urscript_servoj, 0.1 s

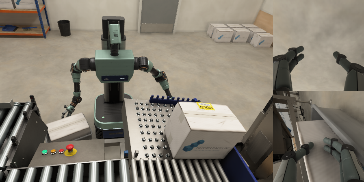R joints -59 22 84 -111 -42 -19, 117 -499 226, 73 -52 -44, -36 26 -90, 26, tips 0 -21 145, 12 21 147, -12 21 147. L joints -33 43 57 -118 46 -97, 48 583 103, -18 -2 -98, 43 -90 -6, 79, tips 0 49 145, 12 -47 147, -12 -47 147. Torso joints 256. Camera 1452 -62 1613, -77 15 -62, 14 99 7
servoj([-1.0213, 0.3760, 1.4746, -1.9405, -0.7384, -0.3392]) # right
rq_move(203) # right
set_thumb([0.000, -0.021, 0.145]) # right
set_index([0.012, 0.021, 0.147]) # right
set_middle([-0.012, 0.021, 0.147]) # right
servoj([-0.5825, 0.7420, 0.9865, -2.0554, 0.8068, -1.6939]) # left
rq_move(96) # left
set_thumb([0.000, 0.049, 0.145]) # left
set_index([0.012, -0.047, 0.147]) # left
set_middle([-0.012, -0.047, 0.147]) # left
set_torso([0.256])

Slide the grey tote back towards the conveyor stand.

servoj([-1.0203, 0.3758, 1.4778, -1.9480, -0.7365, -0.3411]) # right
rq_move(193) # right
set_thumb([0.000, -0.026, 0.147]) # right
set_index([0.012, 0.024, 0.147]) # right
set_middle([-0.012, 0.023, 0.147]) # right
rq_move(94) # left
